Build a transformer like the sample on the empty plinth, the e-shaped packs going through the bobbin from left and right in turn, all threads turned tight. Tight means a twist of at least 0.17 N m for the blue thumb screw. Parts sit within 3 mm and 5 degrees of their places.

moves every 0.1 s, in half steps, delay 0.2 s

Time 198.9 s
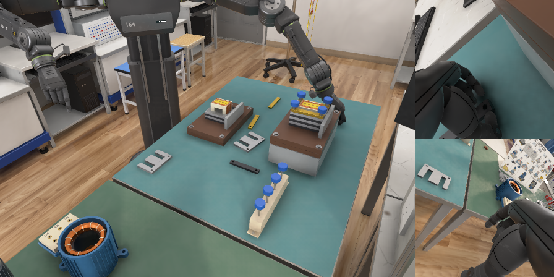C536 R386615449500600500557500418047t512499604i513579605m505536562r491533556l482533549e315554514 L607660481490599504409490540016t514481591i514442591m505463563r492466556l482467550e556572541

Li500504501
L497502503t500497500i500504501
Li500504501
Lt500498499i500505500
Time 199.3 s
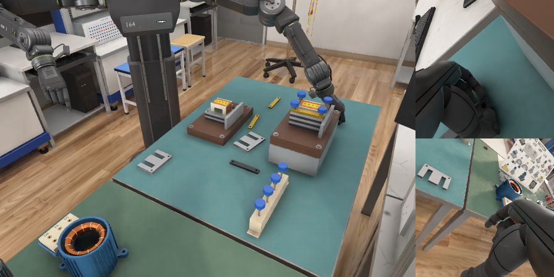C536 R386615449500600500557500418047t512499604i513579605m505536562r491533556l482533549e315554514 L607660481490599503409490540009t514476591i515445591m505463563r492466556l482467550e556572541

Lt500497499i500505500
Lt501498498i501503498r500500499
Lt502490495i502509495m500500497r500500498l500500498
Lt502483491i503515490r500500497
Lt502482491i503516490l501500498
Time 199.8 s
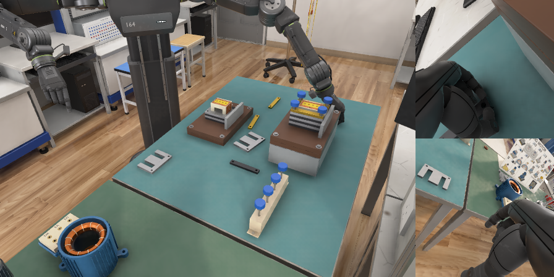C536 R386615449500600500557500418047t512499604i513579605m505536562r491533556l482533549e315554514 L607660481490599504409490540006t514475591i515449592m505463563r492466556l482467550e556572541

Lt502481490i503518489m500500497r500500498l501499498
L497498503r500500498
L497492503m500500497r500500498l500500498
L497482503m500500497r500500498l500500498
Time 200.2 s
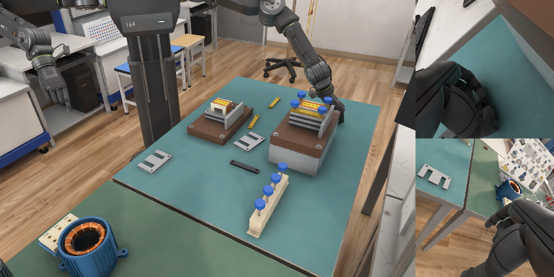C536 R386615449500600500557500418047t512499604i513579605m505536562r491533556l482533549e315554514 L607660481490599504409490540005t515474590i516449591m505463559r492466553l483467548e556572541

L499472501
L494464503500502500500m500500498r500500498l500500498
L486460503500504500500m500500498r500500498
L472454503500512500500
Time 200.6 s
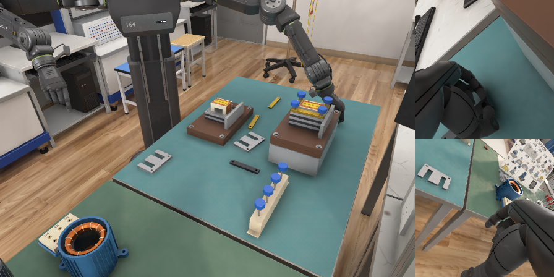C536 R386615449500600500557500418047t512499604i513579605m505536562r491533556l482533549e315554514 L607659481490599504409489540005t515474590i516450592m505463555r492466550l482467546e557570542

L450444501501520499500
L431430501501530499500m500499499r499499499l500499499
L408416501501538499500e524446567
L398410502501542501500
